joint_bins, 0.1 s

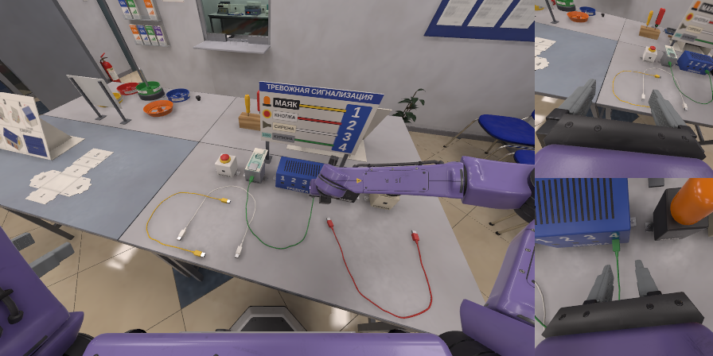R joints 119 44 49 119 50 74 66, 517 -195 922, 43 -12 -90, -15 -99 6, 40. L joints 145 6 -89 142 -139 128 159, 268 472 1080, 89 -18 -43, -20 -98 -1, 94. Torso joints 744. Base. Head 0 49. Camera 128 1 1458, 66 0 -75, 0 -100 0

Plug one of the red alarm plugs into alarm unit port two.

136 145 121 137 138 127 100 108 128 129 128 128 128 128 128 255 128 128 128 128 128 128
